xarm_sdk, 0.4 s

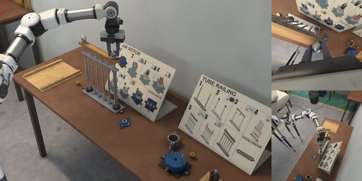R 818 -88 346, 1 0 -100, 57 -82 0, 31. Base. Camera -102 -1143 1117, 58 57 -58, 70 -72 0
arm.set_servo_cartesian([818.1, -87.9, 345.9, 179.8, -0.4, 34.7])
arm.set_gripper_position(238)
base.move(0.0, 0.0, 0.0)

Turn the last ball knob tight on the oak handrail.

arm.set_servo_cartesian([819.4, -86.3, 345.8, 180.1, -0.6, -16.0])
arm.set_gripper_position(153)
